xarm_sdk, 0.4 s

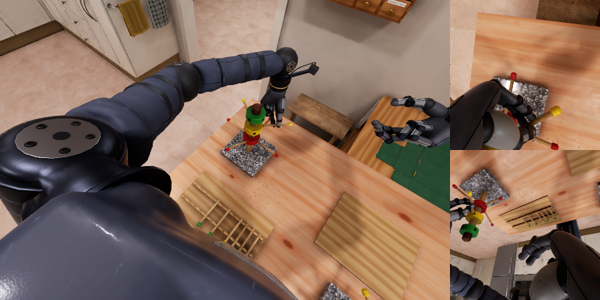R 549 -66 435, -38 92 7, -32 -6 -94, 42, tips 15 18 125, 24 76 126, 7 75 125, -9 40 66, -21 39 59. L 582 169 194, -50 -49 -71, -49 -52 70, 3, tips 15 -36 124, 24 -54 126, 6 -55 125, -10 -43 56, -22 -42 50. Base. Head 38 59. Camera 104 41 762, 41 32 -86, 61 -79 0
right.set_servo_cartesian([549.2, -65.6, 434.6, -86.0, 18.8, 23.4])
right.set_gripper_position(372)
right.move_thumb(14.6, 18.4, 124.6)
right.move_index(24.1, 75.6, 125.7)
right.move_middle(6.7, 75.3, 125.4)
right.move_ring(-9.5, 39.7, 66.3)
right.move_little(-21.3, 39.3, 59.3)
left.set_servo_cartesian([582.2, 168.7, 193.7, 135.3, 1.3, -44.5])
left.set_gripper_position(29)
left.move_thumb(15.2, -36.1, 124.4)
left.move_index(23.9, -53.6, 125.9)
left.move_middle(6.1, -55.2, 125.0)
left.move_ring(-10.0, -43.2, 55.9)
left.move_little(-22.0, -42.0, 50.5)
base.move(0.0, 0.0, 0.0)
head.move(37.8, 59.0)

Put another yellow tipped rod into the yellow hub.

right.set_servo_cartesian([549.0, -65.4, 434.8, -86.0, 18.8, 23.4])
right.move_thumb(14.8, 17.8, 124.1)
right.move_index(24.0, 76.1, 125.6)
right.move_ring(-9.5, 39.7, 66.4)
right.move_little(-21.2, 39.4, 59.3)
left.set_servo_cartesian([581.1, 168.8, 192.5, 135.2, 0.6, -44.3])
left.set_gripper_position(0)
left.move_thumb(17.6, -48.0, 120.5)
left.move_index(22.0, -45.6, 122.9)
left.move_middle(5.5, -50.2, 122.5)
left.move_ring(-10.2, -42.6, 55.8)
left.move_little(-21.7, -42.0, 50.4)
